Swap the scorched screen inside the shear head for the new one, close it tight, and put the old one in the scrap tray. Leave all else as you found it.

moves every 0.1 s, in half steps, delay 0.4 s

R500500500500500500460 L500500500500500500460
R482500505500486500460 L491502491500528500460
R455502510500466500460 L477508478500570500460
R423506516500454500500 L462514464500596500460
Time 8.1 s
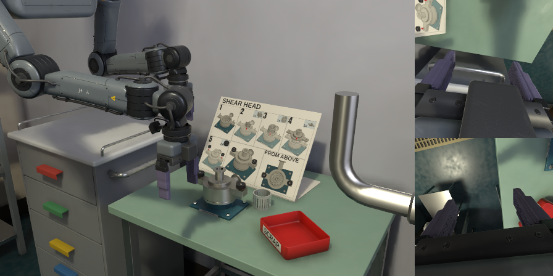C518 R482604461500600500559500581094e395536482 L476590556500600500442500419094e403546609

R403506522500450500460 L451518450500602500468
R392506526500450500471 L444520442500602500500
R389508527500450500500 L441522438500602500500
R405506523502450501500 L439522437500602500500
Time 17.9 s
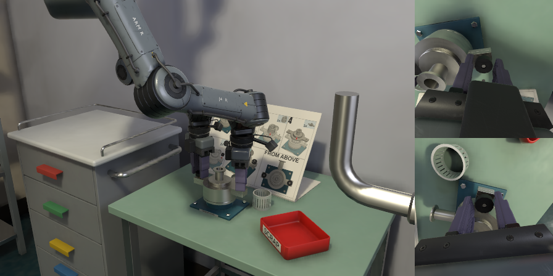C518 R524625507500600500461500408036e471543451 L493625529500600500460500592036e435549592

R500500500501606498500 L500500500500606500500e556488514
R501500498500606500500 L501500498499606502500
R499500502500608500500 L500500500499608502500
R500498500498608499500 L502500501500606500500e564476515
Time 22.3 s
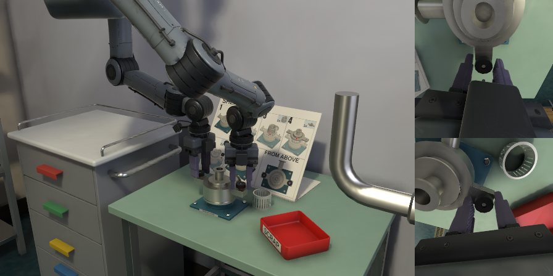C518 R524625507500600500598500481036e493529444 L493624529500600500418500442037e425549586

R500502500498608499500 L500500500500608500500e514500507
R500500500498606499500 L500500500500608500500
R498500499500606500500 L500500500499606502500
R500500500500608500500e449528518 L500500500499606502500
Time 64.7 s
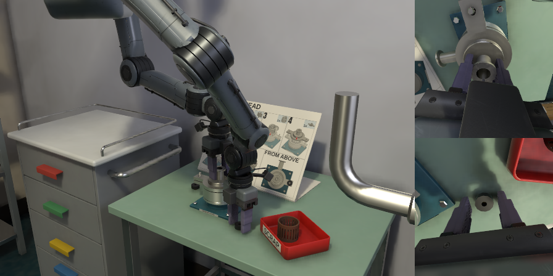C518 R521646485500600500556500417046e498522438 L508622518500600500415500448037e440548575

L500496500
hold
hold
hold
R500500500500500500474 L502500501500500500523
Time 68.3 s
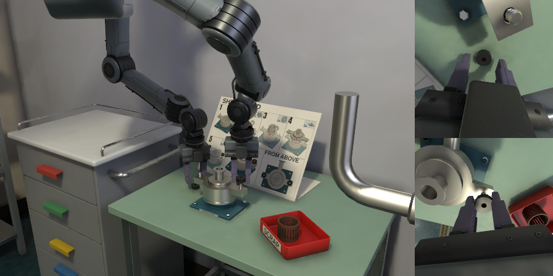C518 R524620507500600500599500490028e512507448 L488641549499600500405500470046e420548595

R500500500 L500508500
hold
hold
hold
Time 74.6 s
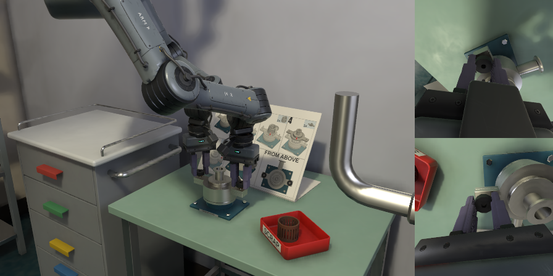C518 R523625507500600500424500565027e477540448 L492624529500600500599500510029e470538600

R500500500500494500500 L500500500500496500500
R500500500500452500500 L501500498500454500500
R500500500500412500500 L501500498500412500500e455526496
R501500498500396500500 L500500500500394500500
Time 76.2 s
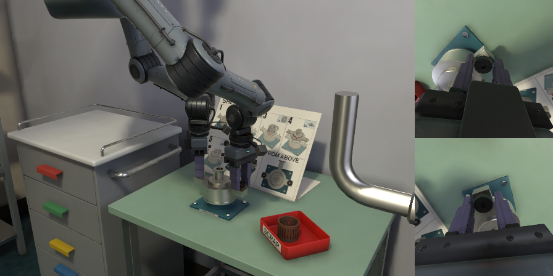C518 R523625507500600500445500416036e497525444 L492624529499600500477500597036e440549592

R500500500500392500500 L500500500501396498500
R499500502500392500500 L500500500500394500500
R500500500500392500500 L501500498500392500500
R500498500500392500500 L503500499501394498500
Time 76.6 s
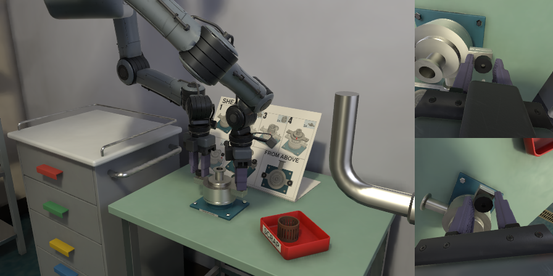C518 R523625507501600500525500403036e503519445 L492624529499600500412500548036e431549590

R502498501499394502500 L500500500501394498500
R500500500499394502500 L500500500500392500500
R500500500500398500486 L500500500500400500486
R501500498500432500500 L498500499500434500500
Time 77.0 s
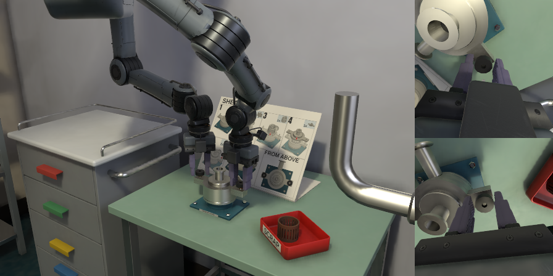C518 R523625507501600500589499454036e509512448 L493624529500600500406499467036e427549588

R500500500500470500500 L499500502502472501500
L502500501502492501500
hold
hold
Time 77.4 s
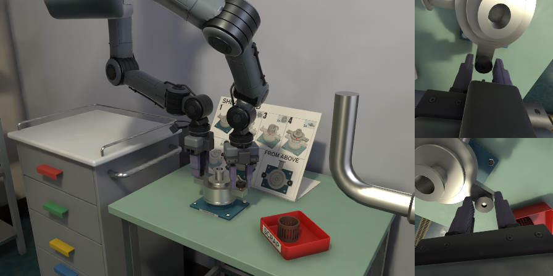C518 R523625507500600500596500529036e513506452 L492624529500600499455499411036e424549585

hold
L501500498498500499504
hold
hold
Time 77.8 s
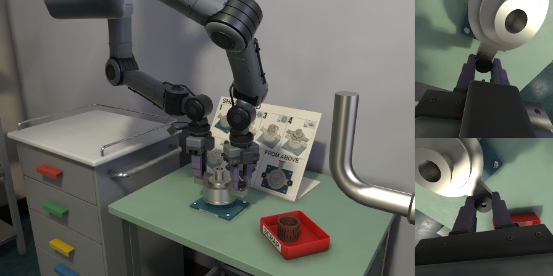C518 R523625507500600500593500536029e514505452 L492624529499600500463500407029e425549585

R499500502502546501500 L501500498500548500500
R499500502502592501500 L501500498500594500500
R499500502500608500500 L501500498498608499500
R499500502500610500500 L501500498498610499500
R499500502502610501500 L501500498498610499500
R500500500502610501500 L501500498500610500500
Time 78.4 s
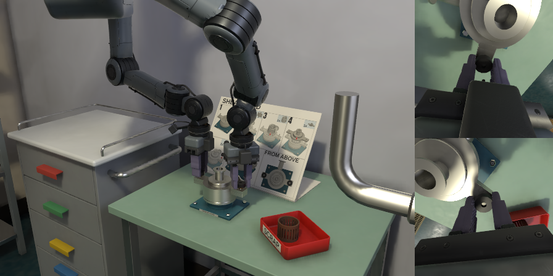C518 R523625507500600500600500503029e512508450 L492624529499600500433500426029e425549587

R500500500500610500500 L501500498500608500500
R500500500500610500500 L499500497500608500500e521500508
R500500500500608500500 L499500497500608500500
R500500500500608500500 L499500497500608500500
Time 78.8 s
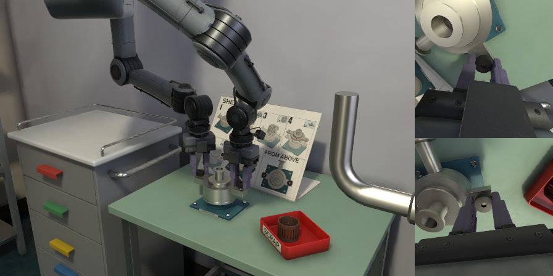C518 R523625507500600500569500427029e506516446 L493624529500600500400500501029e429549590

R500500500500608500500 L499500497500608500500
R500500500500608500500 L499500497500608500500
R500500500500608500500 L498500499500608500500
R500500500500608500500 L498500499500608500500
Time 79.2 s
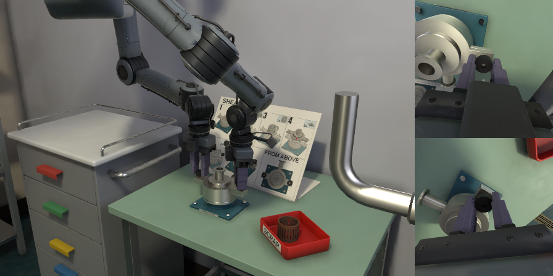C518 R523625507500600500481500402029e500522444 L493624529500600500442500581029e435549591

R500500500500608500500 L498500499500608500500e558486517
R500500500500608500500 L498500499500608500500
R500500500500608500500 L498500499500606500500
R500500500500608500500 L498500499500606500500e561476516
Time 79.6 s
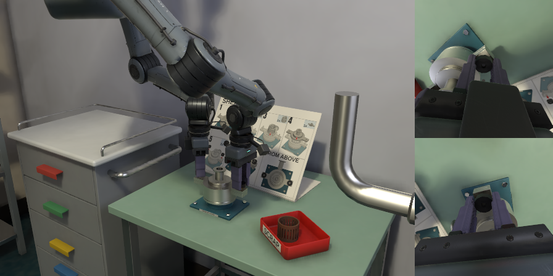C518 R523625507500600500420500440029e492529444 L493624529500600500512500599029e447547594

R500500500500608500500 L500500500500608500500
R498500499500608500500 L500500500500608500500
R498500499500606500500 L500500500500606500500e550472506
R498500499500600500510 L500500500500598500510
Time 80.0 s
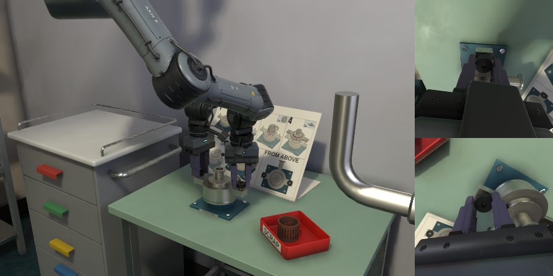C518 R523625507500600500402500519029e484535445 L493624529500600500582500558029e461542598

R498500499500568500507 L500500500500566500507
R498500499499530502500 L500500500500530500500
L502500501500510500500
R498500499500494500500 L503498499500494500500
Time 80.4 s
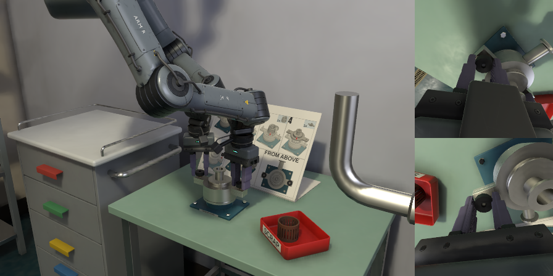C518 R524625507500600500447500585029e475541449 L492624529500600500598500481029e473536600

R500500500500454500500 L501498498500452500500
R500500500500412500500 L498500499500412500500e455528496
R500498500500394500500 L500500500500396500500
R498500499500392500500 L500500500500392500500
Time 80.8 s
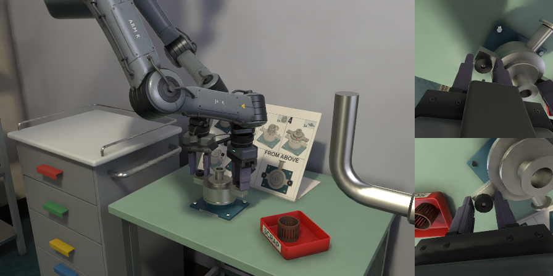C518 R523625507500600500452500588036e473542449 L493624529500600500597500474036e475535600

R500500500500392500500 L500500500500392500500e439528488
R500500500500392500500 L500500500500392500500
R500500500500392500500 L498500499501392498500
R500500500499394502500 L500500500501392498500e433522483
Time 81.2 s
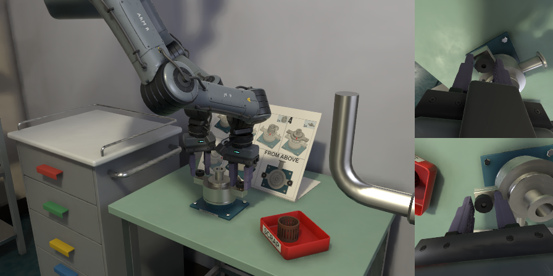C518 R523625507500600500407500536036e482536446 L493624529500600500591500542036e464541599

R500498500499394502500 L500500500500394500500
R500500500500392500500 L500500500500394500500
R502500501502392501500 L501500498501392498500
R500500500502392501500 L501500498501392498500
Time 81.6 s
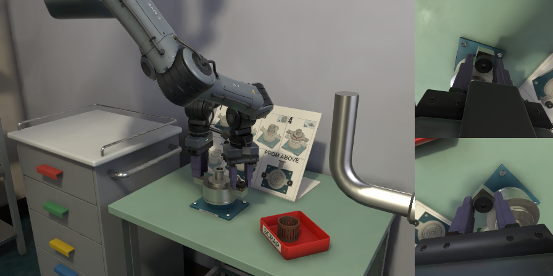C518 R523625507500600500411500455036e491530444 L493624529500600500529500596036e450546595

R500498500500392500500 L500500500500394500500
R500498500500394500500 L500500500500394500500
R501500503500394500500 L500500500501394498500
R500500500500392500500 L501498498501394498500
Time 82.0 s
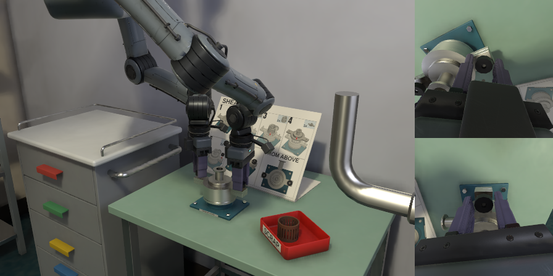C518 R523625507500600500474500403036e498524444 L493624529500600500448500585036e438549592

R500498500500392500500 L500500500500394500500
R500500500500392500500 L500500500500394500500
R500500500500392500500 L500500500501394498500
R500500500500400500486 L500500500501400498486
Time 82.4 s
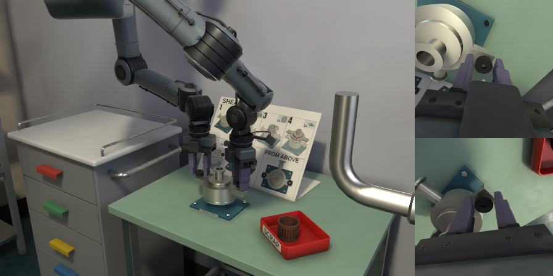C518 R523625507500600500554500416036e505517446 L493624529500600500402500519036e430549590

R500500500500434500500 L500500500500434500500
R500500500502470501500 L500500500500470500500
R500498500502490501500
R501500498500506500500 L500500500500506500500
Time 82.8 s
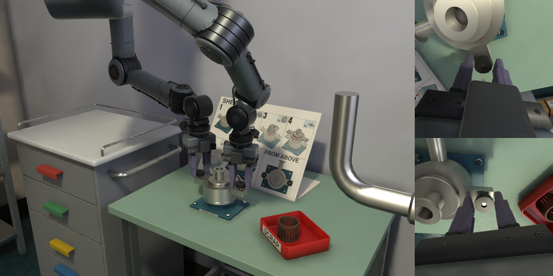C518 R523625507500600500598500482036e510510449 L493624529500600500419500441036e426549588

R500500500500546500500 L500500500500546500500
R500500500500588500500 L500500500500588500500
R500500500500606500500 L500500500500606500500
R500500500500608500500 L500500500500608500500
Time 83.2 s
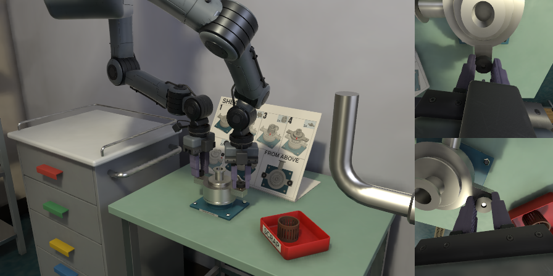C518 R523625507500600500599500488027e511509449 L493624529500600499423500436028e426549587

R500500500500608500500 L500500500500608500500
R500500500500608500500e477524493 L500500500501608498500
R500500500499608502500 L500500500501608498500e528498511
R500500500500608500500 L500500500500608500500
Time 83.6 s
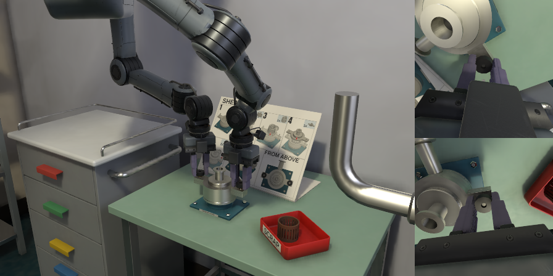C518 R523625507500600500568500427027e506516446 L493624529500600499400500501028e429549589

R500500500500608500500 L500500500500608500500
R500500500500608500500 L502500501500606500500
R500500500500608500500 L502500501500606500500
R500500500500608500500 L503500499501608498500
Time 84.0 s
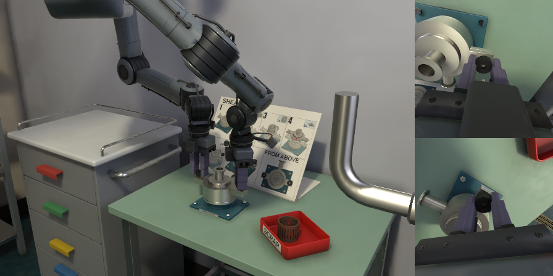C518 R523625507500600500491500400027e500522444 L492624529500600500434500575027e435549592

R500500500500606500500 L503500499501606498500e562484519
R500500500502606501500 L503500499500606500500
R499500502500608500500 L503500499500608500500
R499500502500608500500 L501500498498608499500e563476517
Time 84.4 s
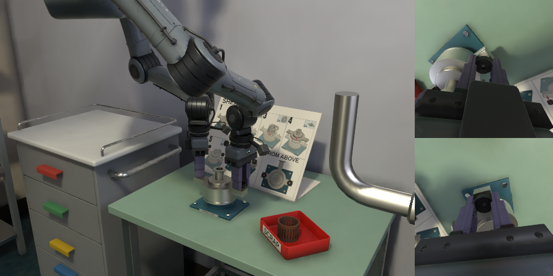C518 R523625507500600500420500440027e493529444 L492624529500600500512500599027e447547594

R499500502502608501500 L502500496498606499500
R499500502502608501500 L502500496500606500500
R499500502500608500500 L502500496500606500500e553470506
R500500500500600500510 L502500496500600500510
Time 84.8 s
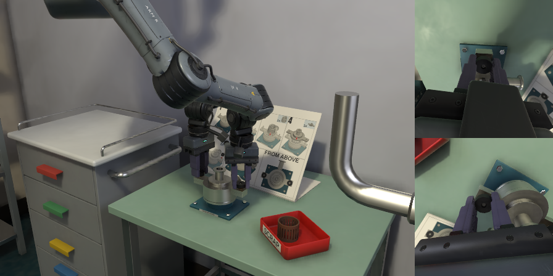C518 R523625507500600499402500519027e485535446 L492624529500600500582500557027e461542598

R500500500500566500509 L499500497500566500509
R500500500500530500500 L499500497500530500500
hold
R500500500500502500500 L501500498500502500500
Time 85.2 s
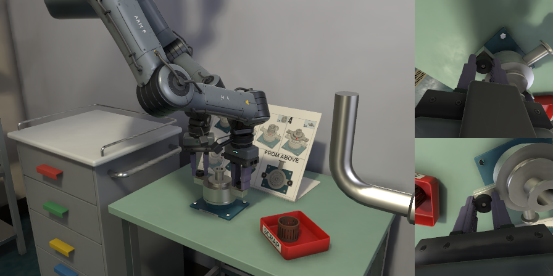C518 R523625507500600500447500585027e475540449 L493624530500600501598500480027e473536600

hold
hold
hold
hold
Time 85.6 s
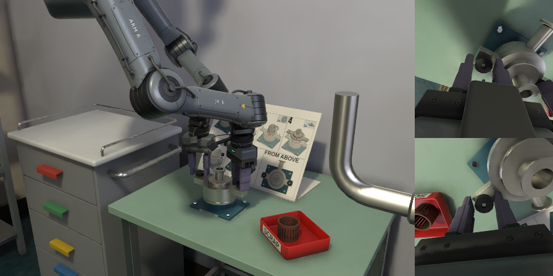C518 R523625507500600500459500591036e473541450 L492624529500600500594500467036e475534600

R500500500500454500500 L500500500500452500500
R500500500500406500500 L500500500498406499500e453528500
R501500498500392500500 L500500500498394499500
R498500499502392501500 L499500502500392500500
R500498500502394501500 L500500500500392500500e442530487
R501498498500394500500 L501500498500394500500
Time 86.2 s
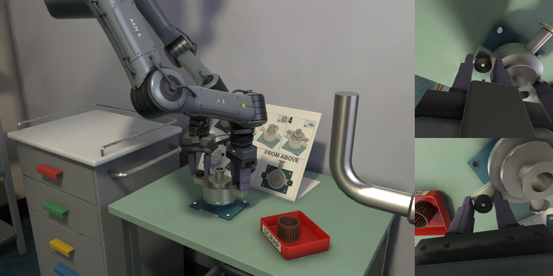C518 R523625507500600500438500578036e478539448 L493624529500600500600500492036e471537600

R499500502500392500500 L498500499500394500500
R500500500500392500500 L500500500501392498500e433520483
R500500500500392500500 L500500500501392498500
R500500500500392500500 L498500499500394500500
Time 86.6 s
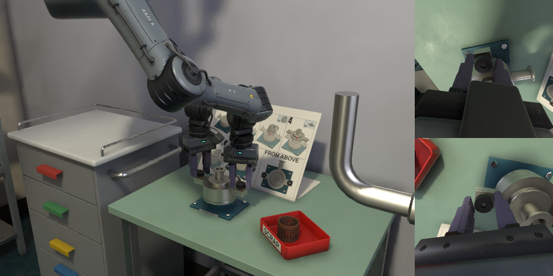C518 R524625507500600500400500506036e487533445 L493624529500600500573500568036e458544597

R502500501500392500500 L502500501500394500500
R500500500500394500500 L500500500501392498500
R500500500500394500500 L500498500501394498500
R500500500500392500500 L500498500501394498500
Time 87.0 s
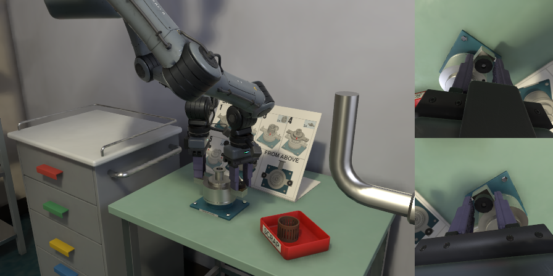C518 R523625507500600500429500430036e495527444 L492624529500600500498500600036e444548593

R502498501500392500500 L501500498501394498500
R500498500500392500500 L501500498500394500500
R499500502500392500500 L500500500500394500500
R500500500500392500500 L500500500501392498500
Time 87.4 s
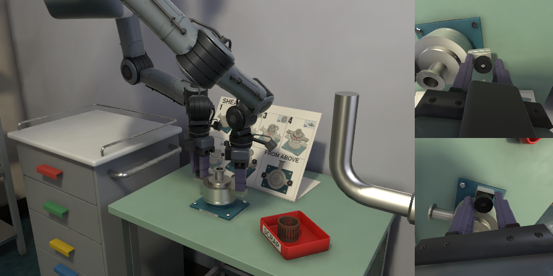C518 R523625507500600500505500400036e502520445 L492624529500600500424500565036e434549591

R500500500500394500500 L500500500501394498500
R500500500500400500486 L500500500500400500486
R500498500500432500500 L500500500500434500500
R500498500500470500500 L500500500501470498500
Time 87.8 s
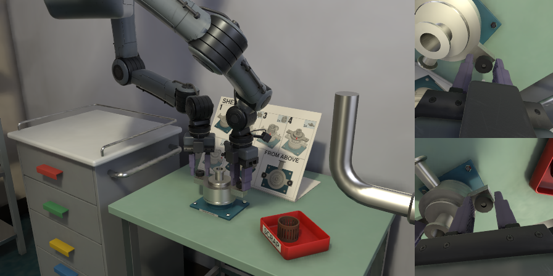C518 R523625507500600500578500437036e508513448 L492624529499600500401499488036e428549589

R500500500
R500500500499506502500 L500500500500506500500
R500500500500546500500 L500500500500548500500
R500502500500588500500 L500500500500588500500
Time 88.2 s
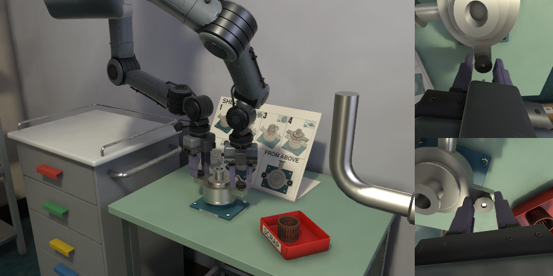C518 R523625507501600500600499495034e511509450 L493624529500600500427500431029e426549587

R500502500502606501500 L500500500500606500500
R500502500500608500500 L500500500500608500500
R500502500500608500500 L500500500500608500500
R500502500500608500500 L500500500500608500500
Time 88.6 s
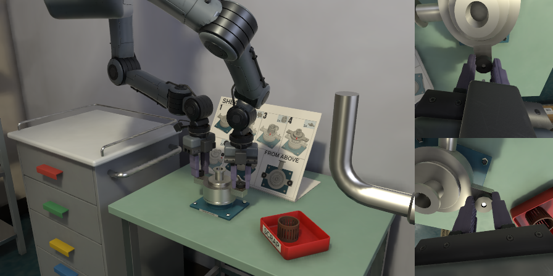C518 R523625507500600500596500471029e509512448 L493624529500600500413500451029e427549588

R500502500500608500500 L500500500500606500500e525498508
R500502500500608500500 L500500500500606500500
R500502500500608500500 L500500500500608500500
R500502500500608500500 L500500500500608500500
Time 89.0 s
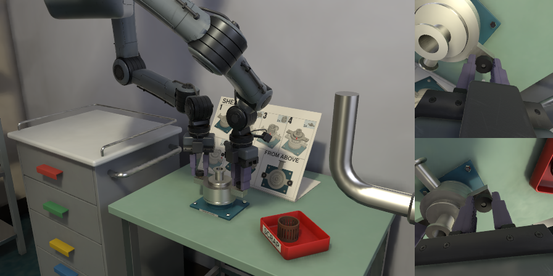C518 R523625507500600500543500410029e503519446 L493624529500600500405500532029e433549591

R500502500500608500500 L500500500501606498500
R500502500500608500500e472524498 L501500498501606498500
R500502500500608500500 L501500498500608500500e559486515
R500502500500608500500 L501500498500608500500
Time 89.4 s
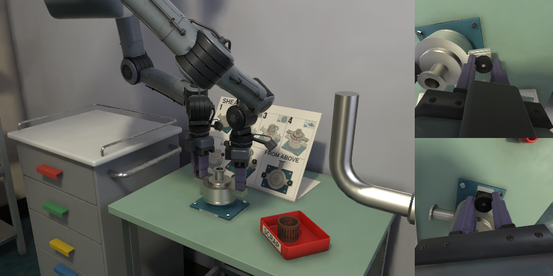C518 R523625507500600500462500408029e496526444 L492624529499600500461500592029e441548593

R500502500500608500500 L501500498500606500500
R500502500500608500500 L501500498500606500500
R500502500500608500500 L501500498500606500500e557474512
R499502502500608500500 L501500498500606500500
